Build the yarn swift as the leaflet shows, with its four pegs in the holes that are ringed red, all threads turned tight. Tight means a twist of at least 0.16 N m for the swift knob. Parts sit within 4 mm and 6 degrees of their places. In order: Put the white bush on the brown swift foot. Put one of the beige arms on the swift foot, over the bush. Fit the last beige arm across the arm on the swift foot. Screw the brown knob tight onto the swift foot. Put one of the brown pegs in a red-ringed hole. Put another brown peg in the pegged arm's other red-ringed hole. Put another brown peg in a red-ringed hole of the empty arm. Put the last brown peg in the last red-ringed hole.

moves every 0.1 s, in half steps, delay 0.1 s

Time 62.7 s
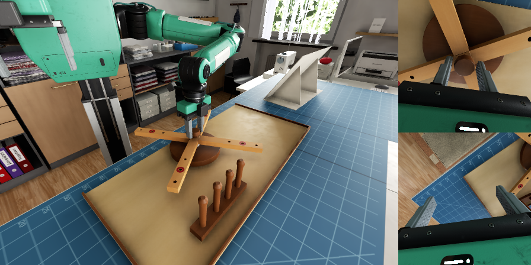C533 R415528350501600500591499541110e329486329 L496589383500600500551500586044e536528467

L502504499501384498500
L502502499500386500500
L502504499500384500500
L502504499500384500500
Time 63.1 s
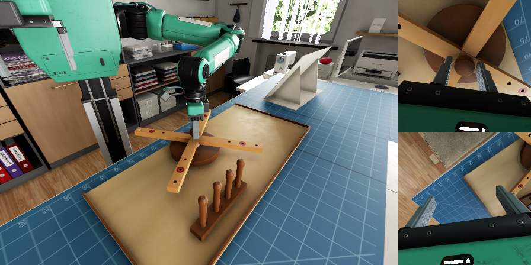C533 R415528350501600500591499541110e329486329 L496589383500600500477500597044e536528467

L502504499500386500500
L504504499500386500500e499502496
L502504499501384498500
L502504499501384498500
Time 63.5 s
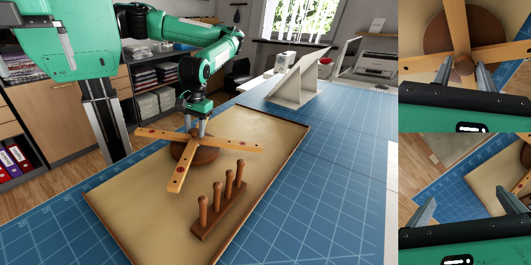C533 R415528351501600500591499541110e329486329 L496589383500600500410500545044e536530467

L502504499500384500500
L502504499500384500500e499500496
L502504499501384498500
L502504499501384498500
